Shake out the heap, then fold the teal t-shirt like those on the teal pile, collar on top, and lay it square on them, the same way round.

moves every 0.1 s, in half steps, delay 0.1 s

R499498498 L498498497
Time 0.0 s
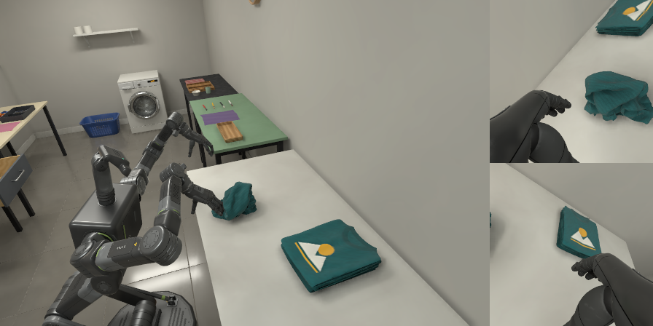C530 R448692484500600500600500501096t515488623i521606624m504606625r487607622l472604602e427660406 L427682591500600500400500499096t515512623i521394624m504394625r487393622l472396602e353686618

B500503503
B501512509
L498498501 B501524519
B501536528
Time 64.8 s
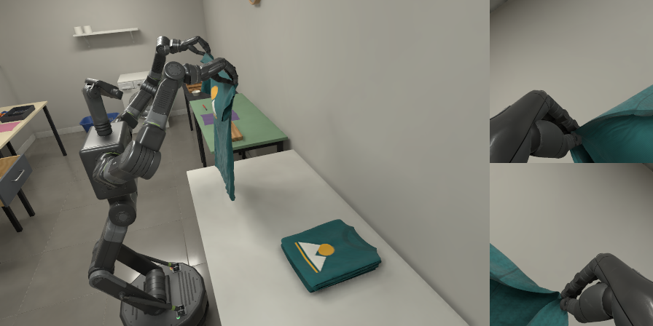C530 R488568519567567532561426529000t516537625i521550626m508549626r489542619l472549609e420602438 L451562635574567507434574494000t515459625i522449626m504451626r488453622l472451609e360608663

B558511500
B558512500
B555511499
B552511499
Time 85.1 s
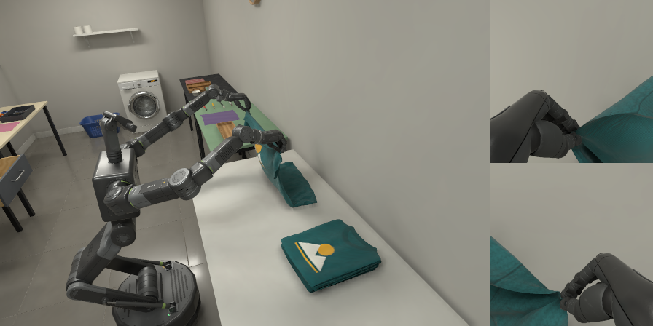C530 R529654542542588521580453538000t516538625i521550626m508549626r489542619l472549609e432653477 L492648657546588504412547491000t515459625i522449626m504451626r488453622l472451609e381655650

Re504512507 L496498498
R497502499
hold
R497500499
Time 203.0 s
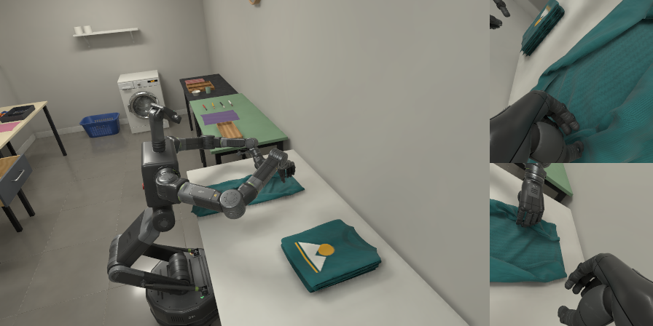C530 R536708564513599504529492595026t515526624i521567625m504568625r487568622l472570609e475684484 L508750633513599504461501592015t515470624i521441626m504439625r488441622l472437609e422706679

Lt500496500i500506500m500505500r500506500l500505500
Lt500496500i500507499m500505500l500505500
Lt500496500i500507499m500505500r500505500l500505500
Lt500496500i500506499m500505500r500506500l500505500
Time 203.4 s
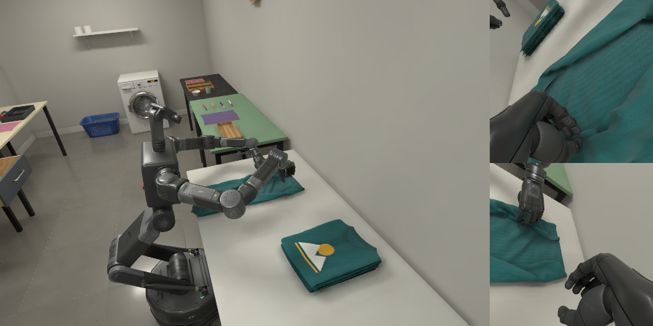C530 R536708564513599504529492595026t515526624i521567625m504568625r487568622l472570609e475684484 L508750633513599504461501592004t515465624i521448626m504445625r488447622l472443609e422706679

Lt500495500m500505500l500505500
Lt500494500m500505500l500505500
Lt500493500m500505500
Lt500492500
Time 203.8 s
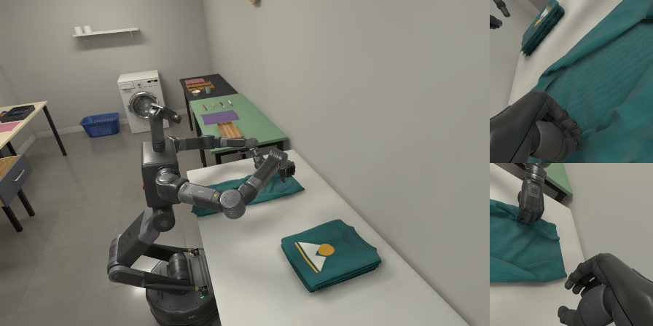C530 R536708564513599504529492595026t515526624i521567625m504568625r487568622l472570609e475684484 L508750633513599504461501592000t515463625i521450626m504451626r488453622l472450609e422706679

Lt501491497i500505498m500502498
Lt502484494i499509496m500505497
Lt503478491i498513495m501507496
Lm501507497
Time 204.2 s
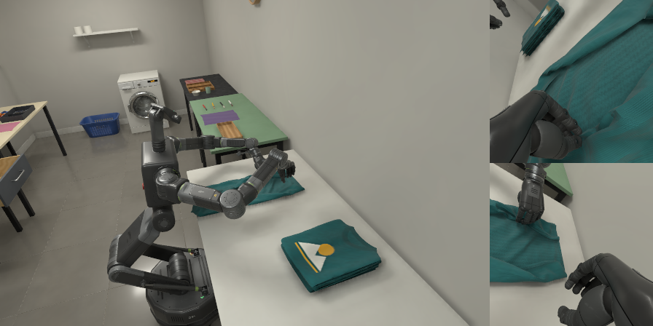C530 R536708564513599504529492595026t515526624i521567625m504568625r487568622l472570609e475684484 L508750633513599504461501592000t514462625i521450625m504451626r488453622l472451609e422706679

hold
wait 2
L499494498
L501490497
L500484493
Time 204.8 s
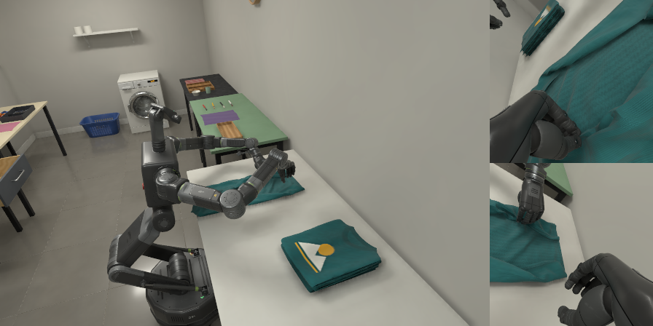C530 R536708564513599504529492595026t515526624i521567625m504568625r487568622l472570609e475684484 L508750633513599504461501592000t514462625i519451625m504452626r488453622l472451609e422706679

L501482490
L501484487503500501500e510486494
L504490483506498501500e515484490
L504494481509498503500
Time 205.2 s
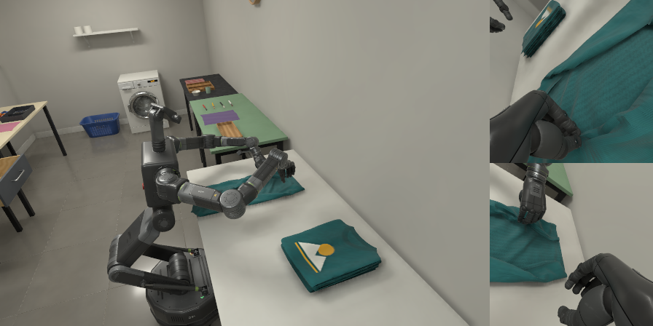C530 R536708564513599504529492595026t515526624i521567625m504568625r487568622l472570609e475684484 L509747631512599505461500592000t514462625i519451625m504452626r488453622l472451609e424704679

L505500478512498504500
L506500480512498504500
L504502481512498504500
L502504484509498503500
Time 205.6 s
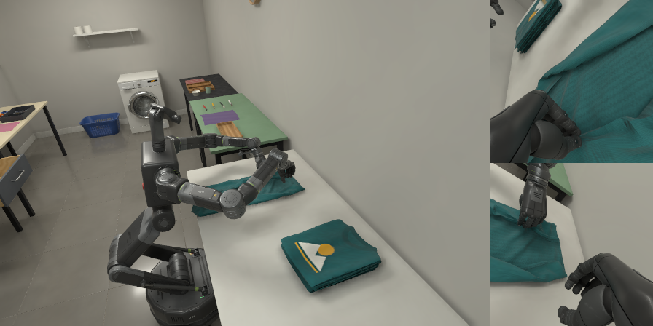C530 R536708564513599504529492595026t515526624i521567625m504568625r487568622l472570609e475684484 L510747627510599513460492591000t514462625i519451625m504452626r488453622l472451609e428701675

L501504490507500503500
L500502496
hold
hold
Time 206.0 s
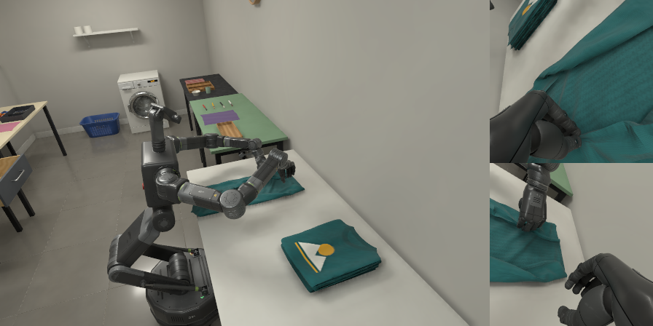C530 R536708564513599504529492595026t515526624i521567625m504568625r487568622l472570609e475684484 L511748626508598517460487591000t514462625i519451625m504452626r488453622l472451609e430700673

hold
L499502498t503479493i500511496m500505497r500499500l500499500
L498504497t502490496i501501499m500497499r499493500l499494501
L498504497t501504499i502489501m500486500r499487501l499484501
Lt501511499i501483501m500482500r500485500l500483500
Lt502513500i501482500m500485500
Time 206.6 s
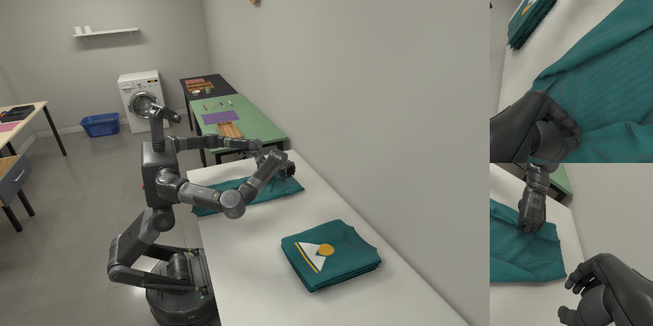C530 R536708564513599504529492595026t515526624i521567625m504568625r487568622l472570609e475684484 L511749625508598517460487591002t514462624i521446626m504444625r487444622l471441610e430701672

L498498501i500489499r501492499l501493499
Lt500504500i500496499r500494500
Lr500496500
Li500501500
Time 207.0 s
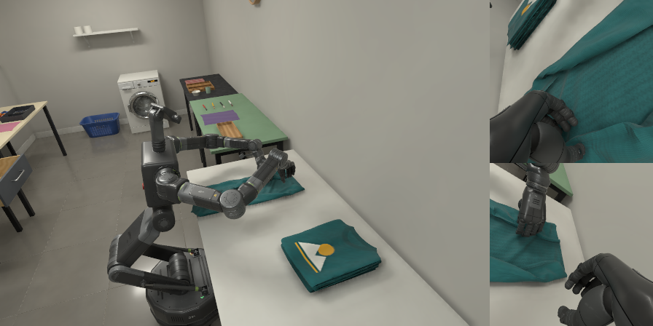C530 R536708564513599504529492595026t515526624i521567625m504568625r487568622l472570609e475684484 L511749625508598517460487591027t515474625i521432625m504433625r488433622l472431609e430701672

hold
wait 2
R496496500t500497500i500503500m500503500r500503500l500503500 L500494496t500502500i500497500m500497500r500497500l500497500
R494496499t500493500i500507500m500506500r500507500l500507500 L501490490t500503500i500496500m500496500r500496500l500496500
R492496498m500506500 L503482486t500503500
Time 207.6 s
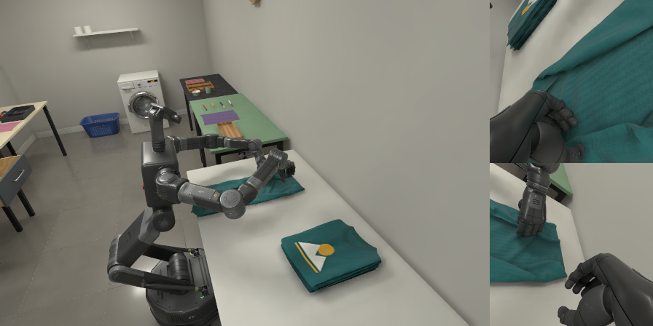C530 R536708564513599504529492595029t515525624i521569625m504569625r487569622l472571609e475684484 L511749624508598517460487591029t515475624i521432625m504431625r488431622l472429609e430701672

R488498496500502500500 L503472486500498500500
R481498493502510503500 L500460496496494500500
R476498489503518505500 L495448508491488501500
R470496486504524507500 L488436526488482500500
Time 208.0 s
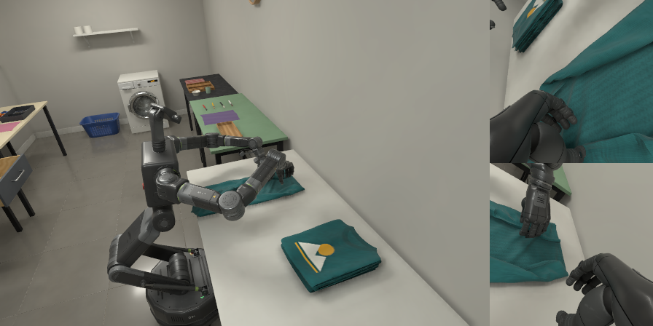C530 R534708563512599505533491594039t515520624i521574625m504574625r487575622l472577609e474684482 L512743622507599516458489590033t515477624i521429625m504429625r488428622l472427609e432699671

R466496484504526507500 L484426541486480500500e474474541
R464496481503526508500 L479426552486482500500
R465498482503522508500 L479426556488484500500
R466498481504520507500 L477430557491484501500
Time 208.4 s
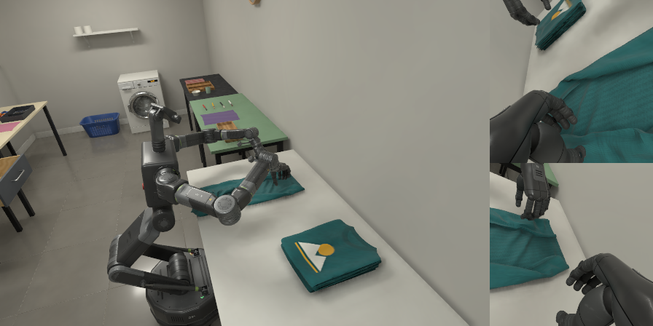C530 R527708559508600505549491587039t515520624i521574625m504574625r487575622l472577609e470684475 L509729630506600507446497584034t515477624i521429625m504429625r488428622l472427609e427694678

R468498483503518505500 L477432557491486501500
R474498486502514503500 L481446548493490500500
R479498490502510503500 L486460537494494499500
L491478520
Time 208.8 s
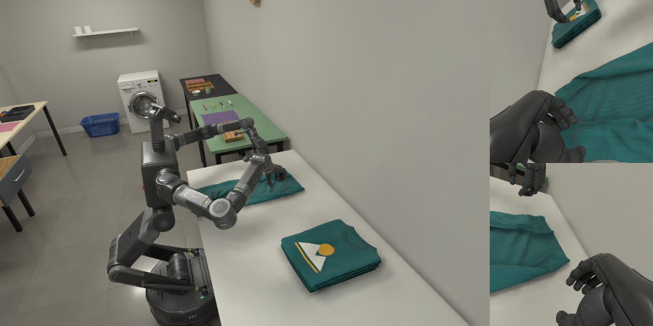C530 R522708556506600507559491580039t515520624i521574625m504574625r487575622l472577609e466684469 L505717640505600502439501580034t515477624i521429625m504429625r488428622l472427609e421690685

hold
hold
hold
hold
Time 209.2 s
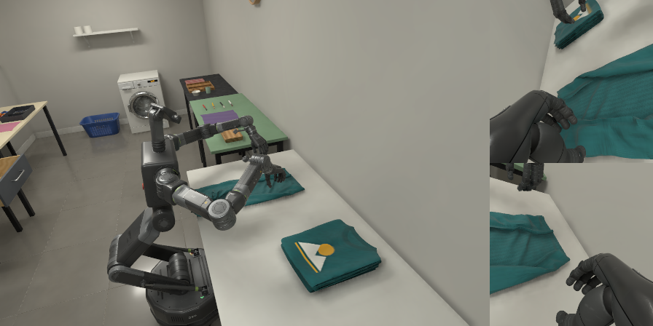C530 R521708555505600508560491579039t515520624i521574625m504574625r487575622l472577609e465684468 L505716642505600502439502579034t515477624i521429625m504429625r488428622l472427609e420689686

hold
L498498501
R496496500
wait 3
B497500500
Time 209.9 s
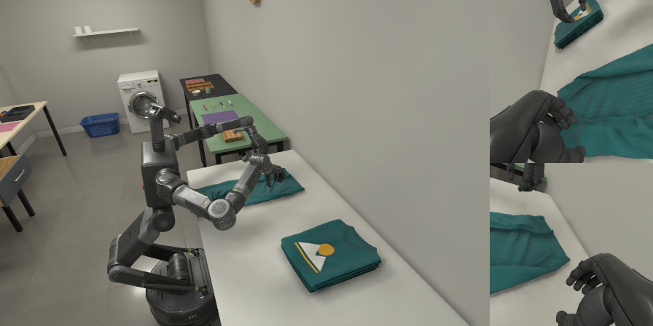C530 R521708555505600508560491579039t515520624i521574625m504574625r487575622l472577609e465684468 L505716642505600502439502579034t515477624i521429625m504429625r488428622l472427609e420689686

B488500500
B476500500
R492492498499500498500 B463500500
R489490498 B452500500
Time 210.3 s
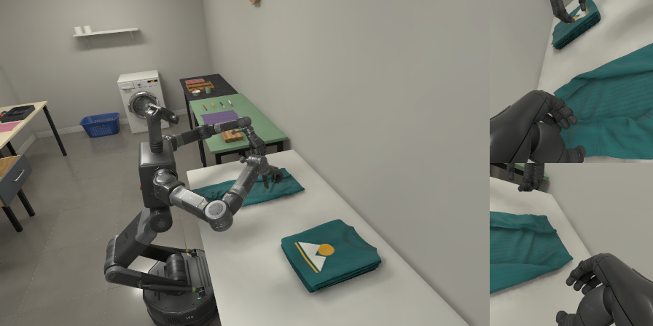C530 R515709554505600507560491579039t515520624i521574625m504574625r487575622l472577609e460684466 L499716640505600501439502579034t515477624i521429625m504429625r488428622l472427609e415689685

B443500500
B438500500
B436500500
B436500500
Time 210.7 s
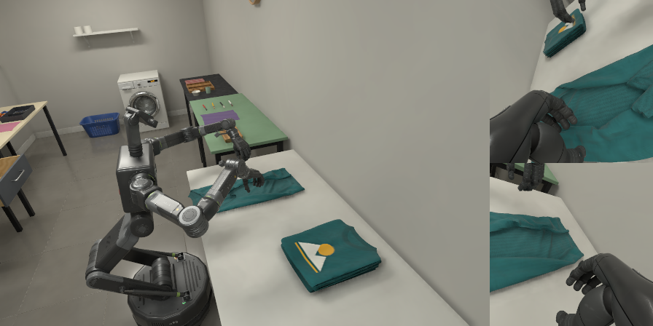C530 R491708546506600507560491580039t515520624i521574625m504574625r487575622l472577609e439684459 L475715633505600502439502579034t515477624i521429625m504429625r488428622l472427609e393689678

B439500500
B443500499
B451500499
B462500500
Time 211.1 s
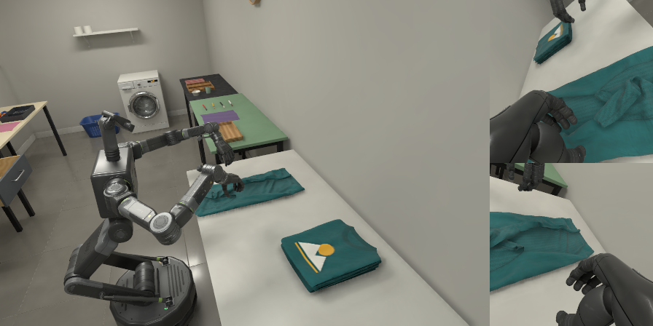C530 R467708538506600507560491579039t515520624i521574625m504574625r487575622l472577609e414684452 L451716625505600502439502579034t515477624i521429625m504429625r488428622l472427609e369689670

B475500500
B488500500
hold
hold
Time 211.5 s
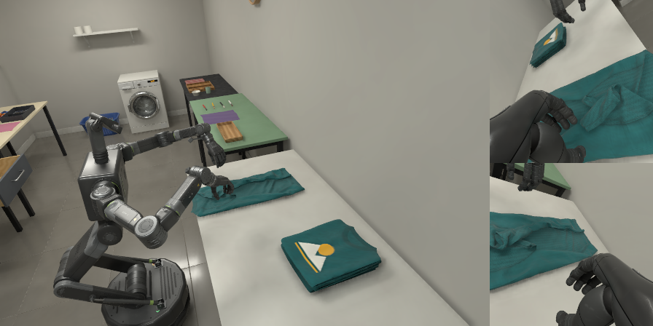C530 R458708535506600507560491579039t515520624i521574625m504574625r487575622l472577609e403684448 L442715622506600502439502579034t515477624i521429625m504429625r488428622l472427609e358689666

hold
hold
hold
hold
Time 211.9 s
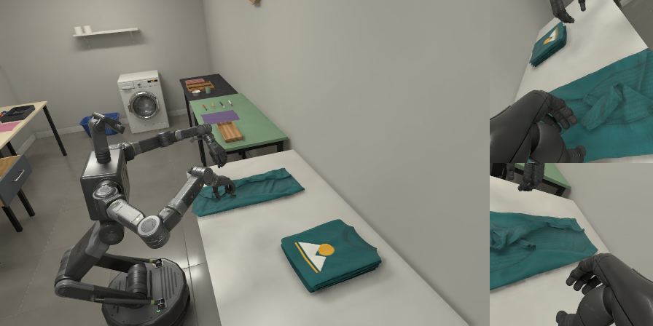C530 R459708535505600507560491579039t515520624i521574625m504574625r487575622l472577609e403684448 L443716622505600502439502579034t515477624i521429625m504429625r488428622l472427609e358689666

hold
hold
R498498501 L497508492496498498500
L496518483494496494500
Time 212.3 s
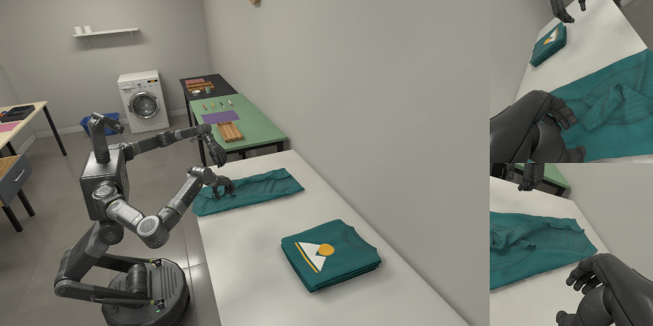C530 R459708535505600507560491579039t515520624i521574625m504574625r487575622l472577609e403684448 L443716622505600501439502579034t515477624i521429625m504429625r488428622l472427609e358689666

L496532472490492492500
L495542463487490491500
L495548458485488491500
L497548459484488489500
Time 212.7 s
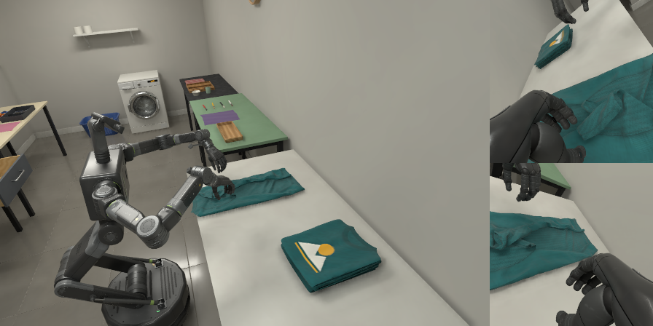C530 R458708535505600507560491579039t515520624i521574625m504574625r487575622l472577609e403684448 L443723615511599495435511575034t515477624i521429625m504429625r488428622l472427609e355695667

L498550461481488486500
L496550464481486486500
L495550470479484485500
L497546476480486487500
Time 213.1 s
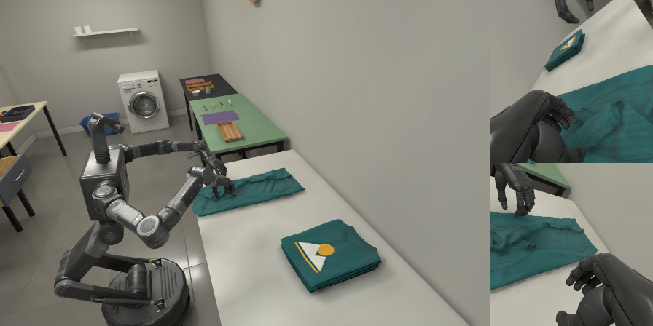C530 R459708535505600507560491579039t515520624i521574625m504574625r487575622l472577609e403684448 L443733607520597484430526567034t515477624i521429625m504429625r488428622l472427609e350704668

L497540485487492491500e481530500
L499530491495496496500
L501526494
L503526493
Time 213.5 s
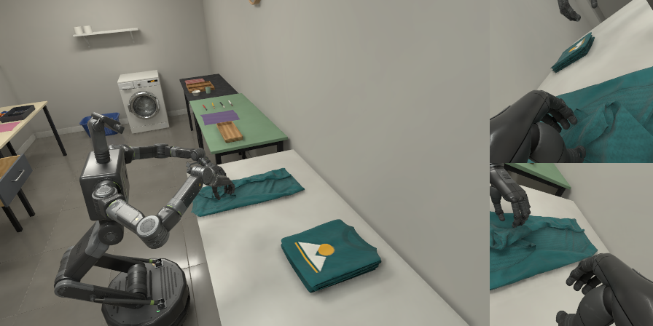C530 R459708535505600507560491579039t515520624i521574625m504574625r487575622l472577609e403684448 L443741604526594478428534560034t515477624i521429625m504429625r488428622l472427609e346711668

L504526495
L504524495
L505518497
L504512500
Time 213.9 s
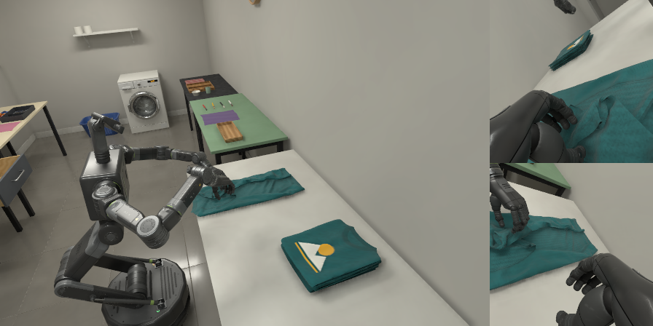C530 R459708535505600507560491579039t515520624i521574625m504574625r487575622l472577609e403684448 L444746603526594478428534560034t515477624i521429625m504429625r488428622l472427609e347713667

L503506501
hold
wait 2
Lt500497500i500502500m500502500r500502500l500502500
Lt500494500i500505500m500505500r500505500l500505500
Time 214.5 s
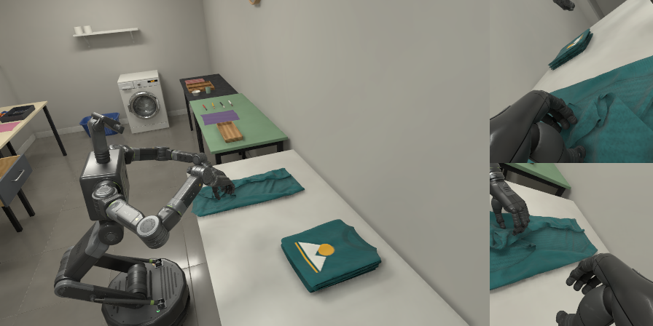C530 R459708535505600507560491579039t515520624i521574625m504574625r487575622l472577609e403684448 L445748603526594478428534560034t515477624i521429625m504429625r488428622l472427609e348714666

Lr500506500
Lt500495500i500505500m500505500r500505500l500505500
Lt500495500i500505500m500505500r500506500l501505500
Li500505500m500505500r500506500l501505500
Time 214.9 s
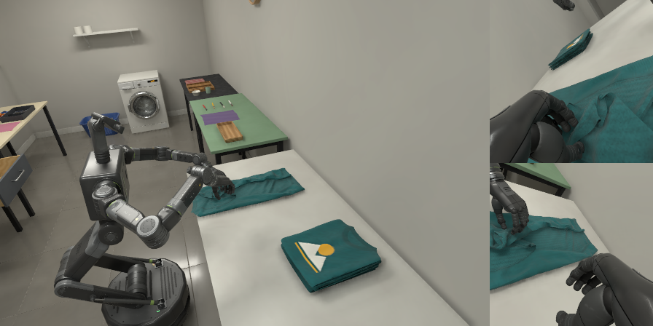C530 R459708535505600507560491579039t515520624i521574625m504574625r487575622l472577609e403684448 L445748603526594478428534560022t515471624i521435625m504435625r488435622l472433609e348714666

Lt500496500i500505500m500505500r500506500l500505500
Lt500495500i500505500m500505500r500506500l500505500
Li500505500m500505500r500506500l500505500
Lt500495500i500506500m500505500r500506500l500505500
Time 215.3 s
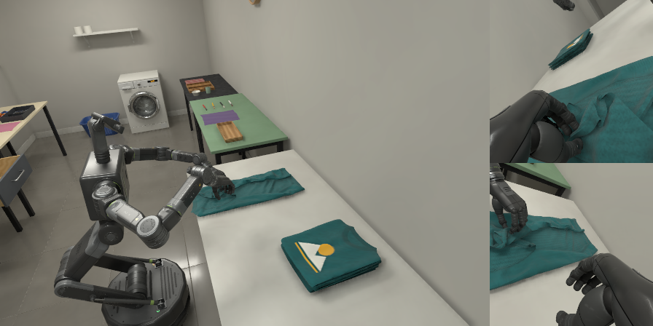C530 R459708535505600507560491579039t515520624i521574625m504574625r487575622l472577609e403684448 L445748603526594478428534560010t515466625i521441626m504441625r488442622l472439609e348714666

Lt500495500i500506500m500505500r500506500l500505500
Lt500495500i500506500m500505500r500506500l500505500
Lt500494500i500507499m500506500r500506500l500505500
Lt500492499i500508498m500506499l500505500
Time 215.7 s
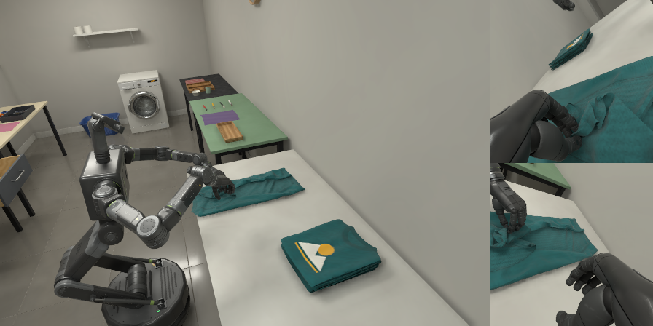C530 R459708535505600507560491579039t515520624i521574625m504574625r487575622l472577609e403684448 L445748603526594478428534560002t515463625i521446627m504446626r488450622l472445609e348714666

Lt500494499m500507499l500505500
Lt501489497i499507498m500504498
Lt501482494i498511496m501505497
Lt502476491i498514495m501506496
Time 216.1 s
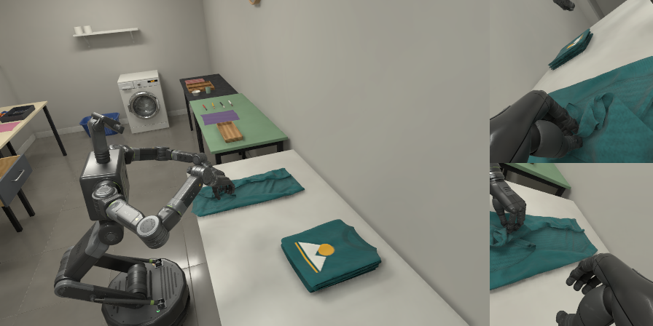C530 R459708535505600507560491579039t515520624i521574625m504574625r487575622l472577609e403684448 L445748603526594478428534560000t515463626i522448626m504449627r488453622l472451609e348714666

Lt502476491
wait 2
L500492500504500502500
L500484500506500506500
L504474495509500511500
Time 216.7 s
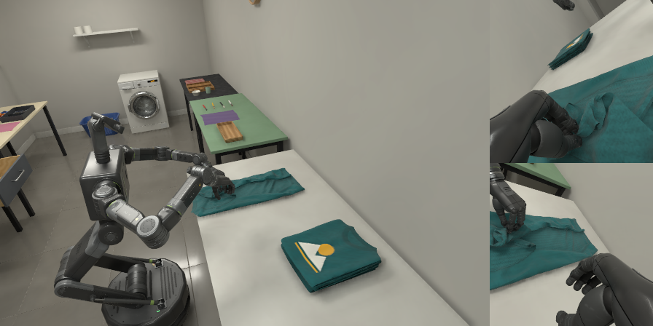C530 R459708535505600507560491579039t515520624i521574625m504574625r487575622l472577609e403684448 L445748603525594478428533561000t515462626i522448626m504448626r488453622l472451609e348714666

L505470492512500516500
L510466489516500518500
L511468488517500520500
L515472486517500520500
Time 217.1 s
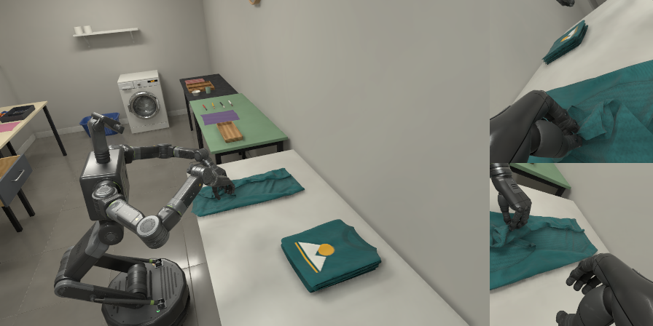C530 R459708535505600507560491579039t515520624i521574625m504574625r487575622l472577609e403684448 L446743602516598486425521563000t515462626i522448626m504448626r488453622l472451609e354708663

L517476482515500519500
L520478480515500519500
L522482479516500518500
L522490479516500518500
